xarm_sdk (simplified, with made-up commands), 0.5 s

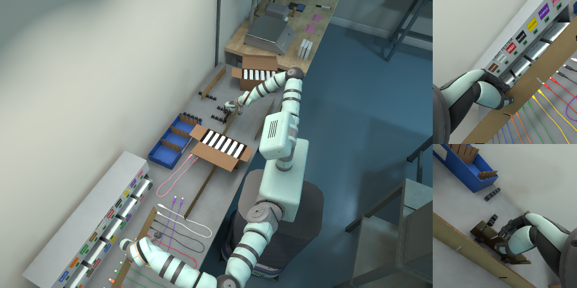R 405 -474 59, 5 -1 -100, 98 -20 5, 13, tips 12 27 105, 20 52 105, 5 52 105. L 516 482 243, 0 0 -100, -99 10 0, 0, tips 13 -33 104, 21 -45 105, 5 -44 105. Base. Camera 156 661 1348, 15 -56 -81, -95 -31 3
right.set_servo_cartesian([405.1, -474.2, 59.2, 176.9, -0.2, 78.4])
right.set_gripper_position(134)
right.move_thumb(12.3, 26.7, 104.8)
right.move_index(20.1, 52.2, 104.8)
right.move_middle(5.4, 51.8, 105.0)
left.set_servo_cartesian([516.0, 481.8, 242.9, -179.9, 0.1, -95.9])
left.set_gripper_position(0)
left.move_thumb(13.3, -33.3, 103.9)
left.move_index(20.7, -45.4, 105.3)
left.move_middle(5.4, -44.1, 105.1)
base.move(0.0, 0.0, 0.0)

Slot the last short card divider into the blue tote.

right.set_servo_cartesian([405.0, -473.5, 59.5, 176.9, -0.2, 78.3])
right.set_gripper_position(18)
right.move_thumb(12.3, 32.9, 104.2)
right.move_index(20.1, 48.2, 104.8)
right.move_middle(5.4, 46.8, 105.0)
left.set_servo_cartesian([515.7, 481.9, 243.0, -179.9, 0.0, -95.8])
left.set_gripper_position(3)
left.move_thumb(13.8, -41.4, 101.0)
left.move_index(19.2, -41.8, 104.1)
left.move_middle(5.3, -39.8, 103.2)
